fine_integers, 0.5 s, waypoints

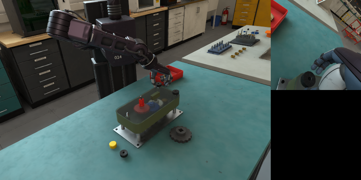R 390 71 115, 0 0 -100, 7 100 0, 36, tips 13 15 104, 20 64 106, 5 63 105, -8 34 53, -18 33 47. Camera 1030 -274 518, -81 29 -51, 37 93 -6
39009,7054,11476,-1079,-31390,2,3584,1272,1516,10441,2033,6386,10559,534,6335,10499,-796,3381,5337,-1827,3346,4708

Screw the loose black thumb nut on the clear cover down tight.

37374,8198,11405,-981,-31373,-36,3602,1320,1415,10445,2031,6394,10558,530,6324,10500,-796,3381,5537,-1737,3242,4972
